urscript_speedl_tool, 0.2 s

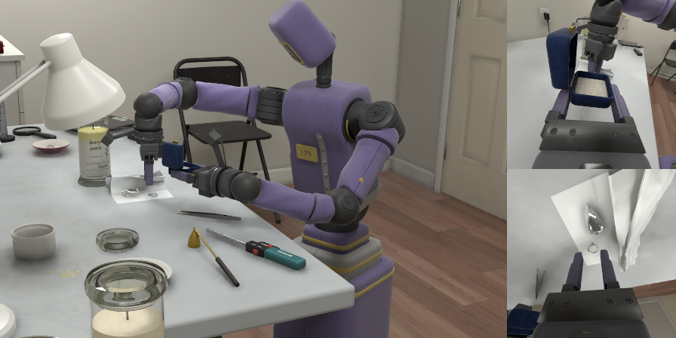R -245 528 1697, -2 100 0, -21 -1 98, 26. L -145 478 1593, -77 0 64, 64 0 77, 54. Camera 575, 0 28 96, 100 -2 0

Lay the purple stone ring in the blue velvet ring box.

speedl(in_tool([-0.019, -0.002, 0.000, 0.00, -0.03, 0.00]), a=5) # right
rq_move(156) # right
speedl(in_tool([0.000, 0.000, 0.000, 0.00, 0.00, 0.00]), a=5) # left
rq_move(82) # left
